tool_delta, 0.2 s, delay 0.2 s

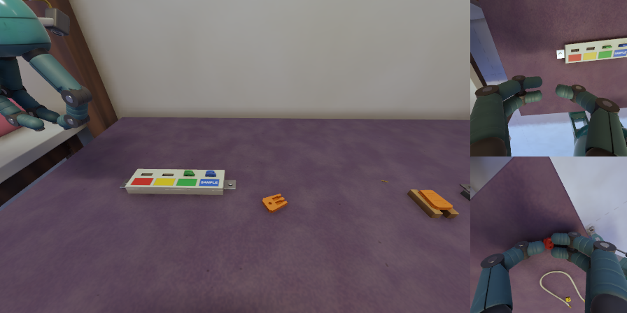R 663 241 44, -2 100 -2, -53 -3 -85, 8, tips 0 -14 129, 12 12 131, -12 11 130. L -239 111 220, 0 100 -1, 98 0 -18, 18, tips 0 18 130, 12 -17 131, -12 -17 130. Base. Head 0 36. Camera 242, 0 59 81, 100 0 0

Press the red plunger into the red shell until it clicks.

R500500501500500500511t500494500i500507500m500507500 L500500500500500500501t500501500i500500500m500500500 B500500500 E500499
